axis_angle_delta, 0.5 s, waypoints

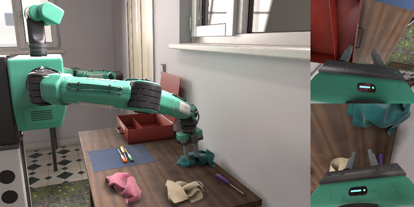R 667 -278 93, 12 0 -99, 99 6 12, 36. L 454 327 184, 0 0 -100, -100 -1 0, 60. Base. Camera 130 -1332 618, 32 92 -23, 94 -33 -2

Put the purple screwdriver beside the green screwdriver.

right position: 8.9 -9.2 -2.4; rotation: -0.07 -0.91 0.40 2.9; gripper: 3.9
left position: 0.0 0.0 0.0
base: 0.0 0.0 0.0
